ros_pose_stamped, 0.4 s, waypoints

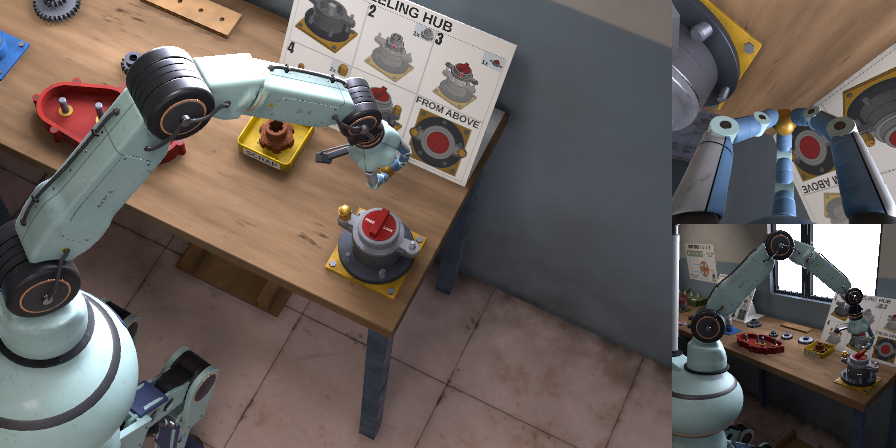R 507 -311 94, 24 -14 -96, 94 28 19, 16, tips 0 -15 146, 14 8 147, -15 9 146. Base. Camera -426 -791 1834, 40 25 -88, 54 -84 1
pose: {position: {x: 0.5072, y: -0.3114, z: 0.0939}, orientation: {x: 0.600, y: 0.788, z: 0.016, w: 0.139}}
gripper: {position: 0.0160}
thumb: {thumb_x: 0.0000, thumb_y: -0.0150, thumb_z: 0.1461}
index: {index_x: 0.0138, index_y: 0.0081, index_z: 0.1467}
middle: {middle_x: -0.0146, middle_y: 0.0087, middle_z: 0.1463}
base: {forward: 0.0000, left: 0.0000, turn_left: 0.000}

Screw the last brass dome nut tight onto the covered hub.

pose: {position: {x: 0.4655, y: -0.3582, z: 0.1499}, orientation: {x: 0.248, y: 0.950, z: -0.067, w: 0.178}}
gripper: {position: 0.0007}
thumb: {thumb_x: 0.0000, thumb_y: 0.0049, thumb_z: 0.1351}
index: {index_x: -0.0117, index_y: -0.0079, index_z: 0.1282}
middle: {middle_x: 0.0099, middle_y: -0.0059, middle_z: 0.1293}
base: {forward: -0.0001, left: 0.0002, turn_left: 0.000}
